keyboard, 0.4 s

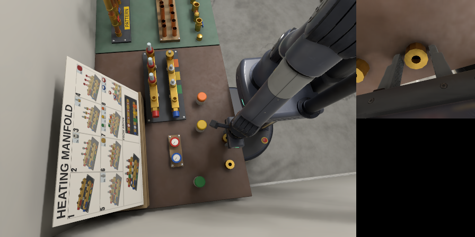R 227 779 174, 0 100 1, -5 -1 100, 45. Base. Camera 801, 3 95 31, 100 -3 0

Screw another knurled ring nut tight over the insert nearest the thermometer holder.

> f2 x19
